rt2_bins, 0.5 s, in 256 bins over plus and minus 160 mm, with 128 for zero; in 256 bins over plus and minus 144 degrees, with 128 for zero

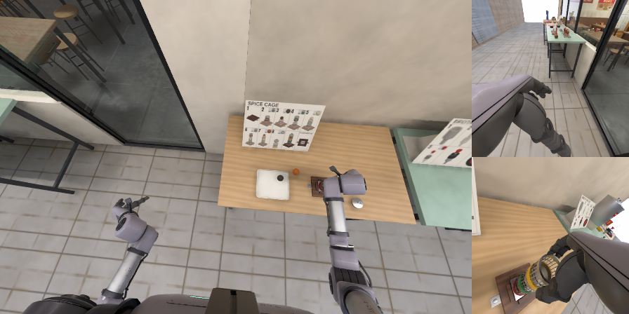R 440 -483 187, -1 -1 -100, 56 -83 0, 64, tips 15 8 125, 24 86 125, 5 86 125, -11 40 65, -27 38 58. L 258 476 198, 57 6 -82, 23 -97 10, 96, tips 15 12 123, 26 -105 124, 5 -106 125, -16 -106 122, -40 -102 103. Base. Camera 216 5 963, 36 3 -93, 9 -100 0

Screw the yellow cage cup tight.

0 128 129 128 128 128 180 87 128 128 128 128 128 128 128 128 128 128 128 128 128 128 128 128 128 128 128 128 128 0 128 128 128 128 128 128 128 128 128 128 128 128 128 128 128 128 128 128
